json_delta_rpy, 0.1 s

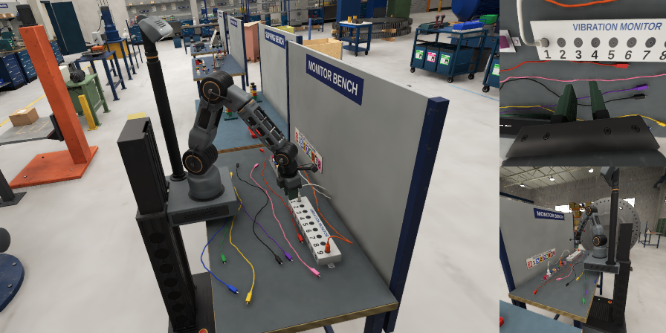R 390 -171 154, 11 7 -99, 18 -98 -5, 24. Base. Camera 104 -1137 853, 12 86 -49, 98 -18 -8

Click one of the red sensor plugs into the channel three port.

{"arm": {"position": {"x": -1.5, "y": -20.4, "z": -11.1}, "rotation": {"roll": 2.0, "pitch": 1.7, "yaw": -1.4}}}
